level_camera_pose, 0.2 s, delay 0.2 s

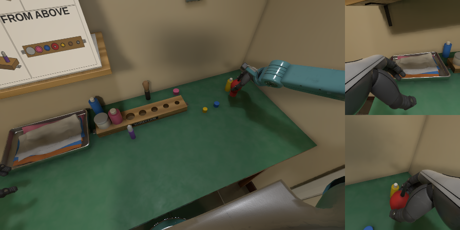R 287 492 547, -40 89 22, 51 2 86, 43, tips 15 17 124, 22 74 125, 4 74 125. L -451 457 126, 35 87 35, 71 0 -70, 54, tips 15 -12 124, 21 -81 126, 4 -82 125. Base. Head -20 53. Camera 1365, 0 80 61, 100 0 0
R572623387460589522551502586043t500500500i500500500m500500500 L387614281535587535571500430054t500500500i500500500m500500500 B500500500 E500500

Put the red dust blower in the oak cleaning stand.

R552621382456589515536502593028t501515498i499490498m500494499
